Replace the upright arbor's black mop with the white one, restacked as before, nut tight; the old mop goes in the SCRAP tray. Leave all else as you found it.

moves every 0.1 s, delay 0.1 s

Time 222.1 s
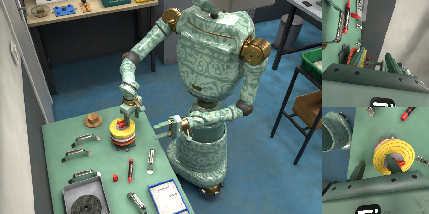C544 R464774510500600501445501417060e463731580 L492766487407500463500400500060e609773537

R476500490499489501500
R473499503500488501500
R478499505500491501500
R489499497
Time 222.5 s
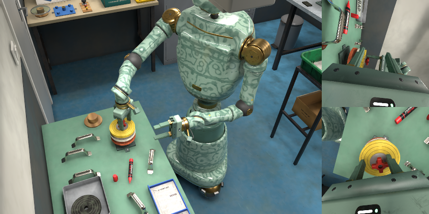C544 R455774507501600501459501409060e463730578 L492766486407500463500400500060e609773537

R498500492
hold
hold
L500499501
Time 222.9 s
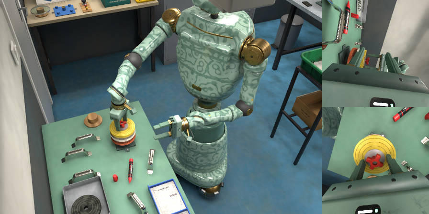C544 R453774506500600500461500408060e464728576 L492766486407500463500400500060e609773537

hold
R501499500
hold
R500499500500497500496
